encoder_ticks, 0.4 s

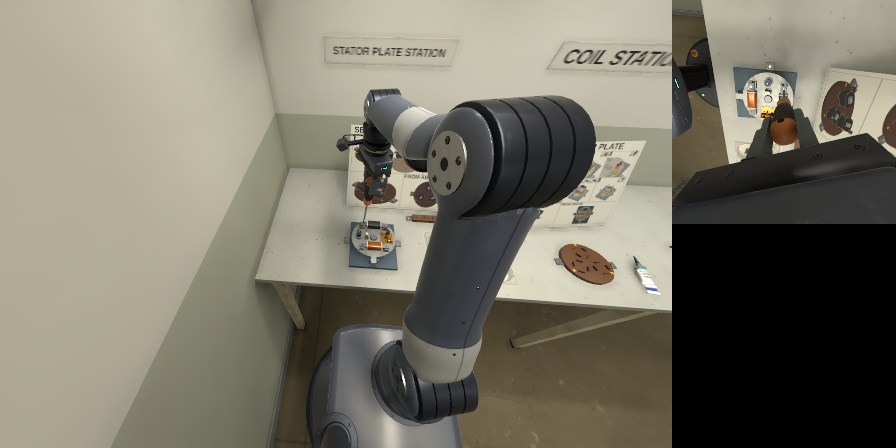R joints -14 28 75 1 78 -99, 508 110 1077, -1 1 -100, 92 39 -1, 31. Torso joints 513. Base. Head 6 53. Camera 15 161 1531, 60 6 -79, 10 -100 0
1894,2361,2905,2054,2931,917,31,513,0,0,2048,2112,2647

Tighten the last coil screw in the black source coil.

1892,2359,2913,2051,2921,1545,0,513,0,0,2048,2111,2646
